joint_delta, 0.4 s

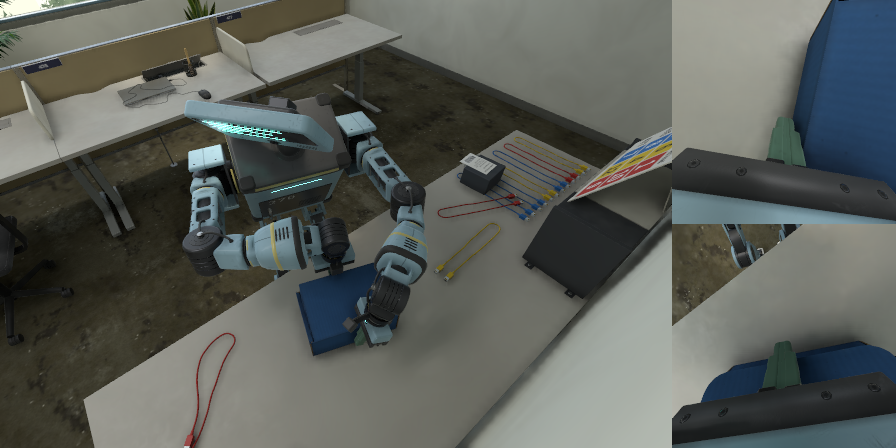R joints 132 10 -89 89 -70 95 -98, 455 13 81, -18 0 -98, 4 100 -1, 0. L joints 126 7 -92 48 -71 80 -53, 659 16 43, -2 -33 -94, -100 5 0, 0. Torso joints 327. Base. Camera 992 -138 912, -64 20 -74, 34 94 -4

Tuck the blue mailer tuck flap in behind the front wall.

R503475508392513541432501 L507502505502503503501501 B500500500
